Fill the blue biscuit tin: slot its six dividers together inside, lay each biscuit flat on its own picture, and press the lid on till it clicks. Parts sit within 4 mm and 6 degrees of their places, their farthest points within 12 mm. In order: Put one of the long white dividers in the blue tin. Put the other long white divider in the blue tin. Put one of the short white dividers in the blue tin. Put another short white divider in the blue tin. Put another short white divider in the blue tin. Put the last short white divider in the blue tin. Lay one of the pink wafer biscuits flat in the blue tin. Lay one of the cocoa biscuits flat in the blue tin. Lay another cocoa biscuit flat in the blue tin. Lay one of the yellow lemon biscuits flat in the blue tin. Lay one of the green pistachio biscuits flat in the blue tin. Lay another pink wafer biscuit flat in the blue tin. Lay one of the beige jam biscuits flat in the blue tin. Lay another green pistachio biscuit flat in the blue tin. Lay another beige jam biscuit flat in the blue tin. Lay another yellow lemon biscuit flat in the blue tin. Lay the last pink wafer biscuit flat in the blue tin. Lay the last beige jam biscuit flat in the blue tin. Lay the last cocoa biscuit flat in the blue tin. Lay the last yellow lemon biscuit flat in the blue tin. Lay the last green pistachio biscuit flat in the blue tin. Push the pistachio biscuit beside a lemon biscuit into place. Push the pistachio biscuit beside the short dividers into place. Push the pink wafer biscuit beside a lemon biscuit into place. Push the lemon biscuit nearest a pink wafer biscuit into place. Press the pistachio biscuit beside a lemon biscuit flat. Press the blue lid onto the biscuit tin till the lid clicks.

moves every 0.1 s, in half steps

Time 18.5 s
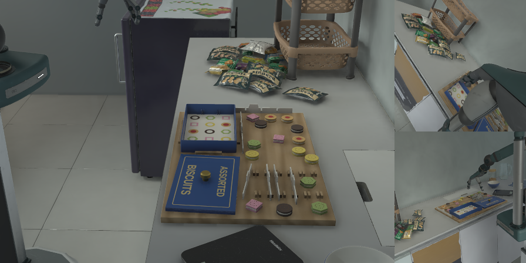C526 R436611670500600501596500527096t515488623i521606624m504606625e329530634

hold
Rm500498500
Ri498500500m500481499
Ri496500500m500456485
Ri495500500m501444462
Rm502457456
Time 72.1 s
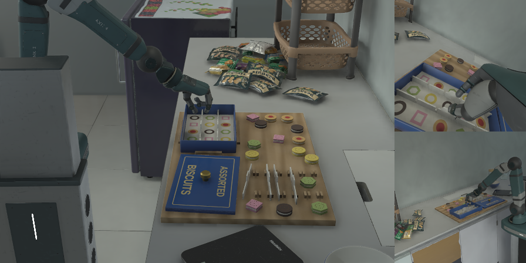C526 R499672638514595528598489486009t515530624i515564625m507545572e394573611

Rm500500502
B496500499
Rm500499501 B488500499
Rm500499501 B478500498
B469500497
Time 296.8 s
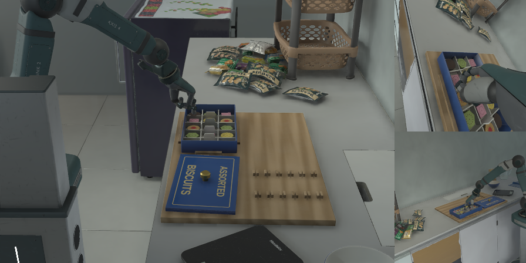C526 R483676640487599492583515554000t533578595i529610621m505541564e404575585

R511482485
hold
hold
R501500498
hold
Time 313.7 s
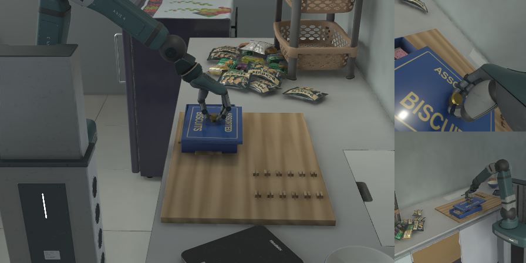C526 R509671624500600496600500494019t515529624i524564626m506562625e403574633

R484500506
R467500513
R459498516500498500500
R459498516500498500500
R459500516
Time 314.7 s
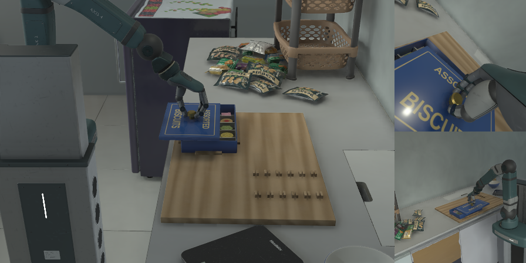C526 R492671630501600497600499496019t515529624i524564626m506562625e388573634

hold
R502500501
R503500504
R514502509503500499500
R524502514
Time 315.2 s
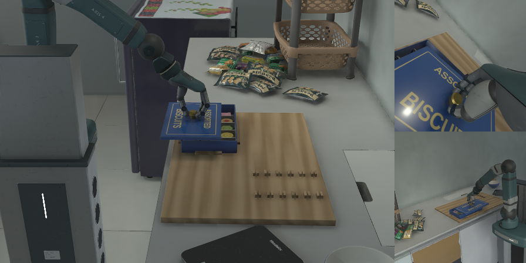C526 R494671632501600498600499496019t515529624i524564626m506562625e389573634

R534504518503500499500
R534506521503500499500
R536506522504500500500
R534504521504500500500
R533504520
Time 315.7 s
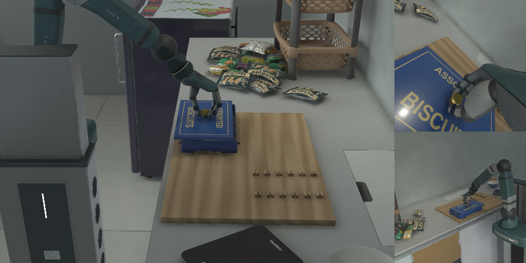C526 R503673637501600501600499497019t515529624i524564626m506562625e398573634

R527504517504500497500
R516502512
hold
hold
hold
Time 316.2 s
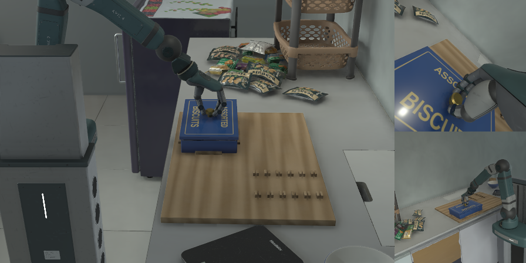C526 R506673639502600503600498496019t515529624i524564626m506562625e402574634

R500500500
R500504500
R500506500
R500506500499498502500
R498508499
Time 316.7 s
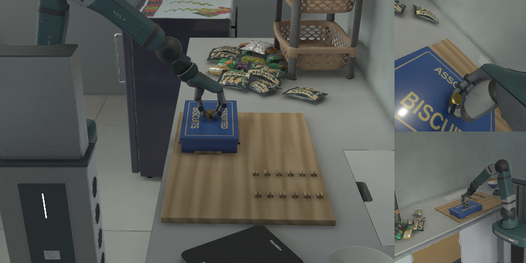C526 R506674639501600502600499497019t515529624i524564626m506562625e402574634

R498508499500500500500
R500508500
R500508500
hold
hold
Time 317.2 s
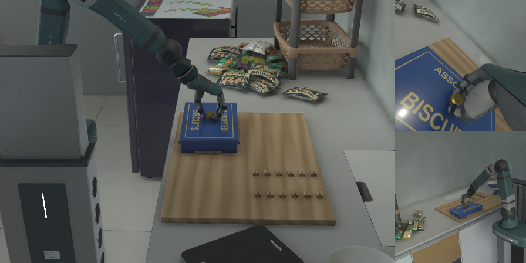C526 R506676638502600502600498497019t515529624i524564626m506562625e403574634

R500508500
R500514500
R500518500
R500524500
R500524500
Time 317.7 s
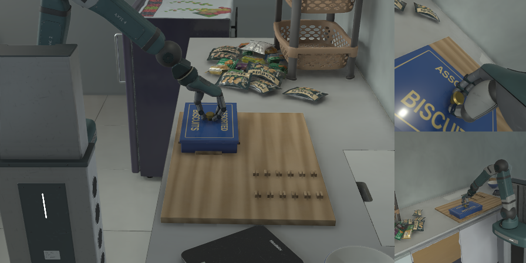C526 R506677639502600503600498497017t515530624i524563625m506561625e405574634

R500526500
R500528500
R500530500
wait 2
R501522498
R500514500
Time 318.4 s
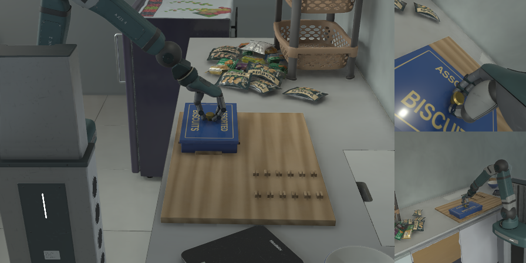C526 R506678639502600503600498497017t515530623i523563625m506561625e405574634

R500506500
R500502500
R500498500
R501496498
hold
hold
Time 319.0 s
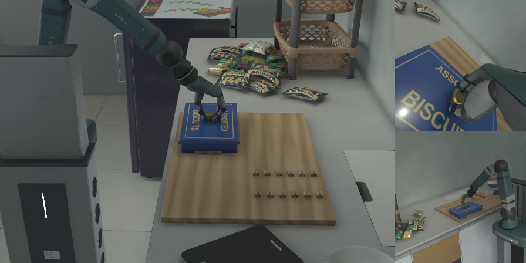C526 R506678639501600503600499497017t515530624i524563625m506561625e404574634

hold
Rt502517495
R500498500t501508498i499495499m500496499
Rt500499500i500501500m500501500
Rt500498500i500502500m500502500
Rt500496500i500504500m500504500
Rt500489500i500512500m500513500
R498494499t500486500i500514499m500517499
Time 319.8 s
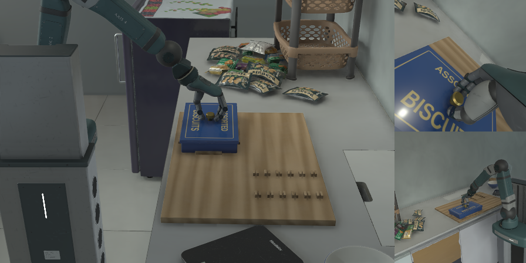C526 R506677639502600502600498497033t515523624i524572626m506570625e404574634

R498476499t500491501i500509500m500511500
R498450499t500497500
R500422500i500499500
R500408500m500499500
R500420500
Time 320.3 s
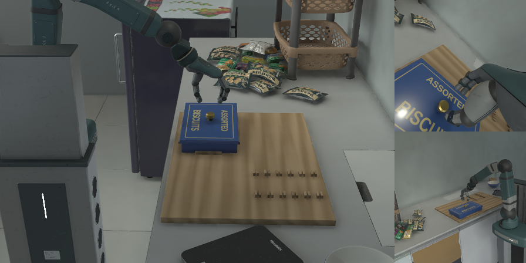C526 R506660638502600502600498497045t515517624i524577625m506577625e396573634

R500442500
R500470500
hold
hold
hold
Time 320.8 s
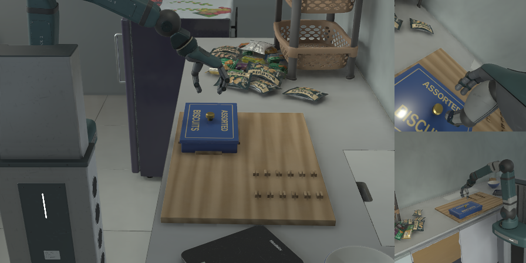C526 R506655638502600502600498497045t515517624i524577625m506577625e393573634

hold
hold
hold
hold
hold
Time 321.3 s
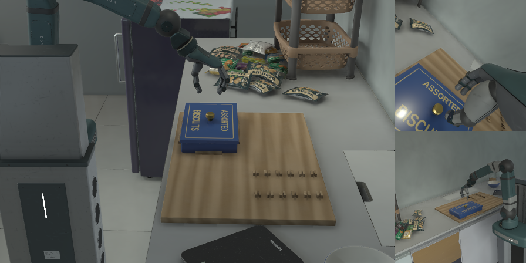C526 R506655638502600502600498497045t515517624i524577625m506577625e393573634

done
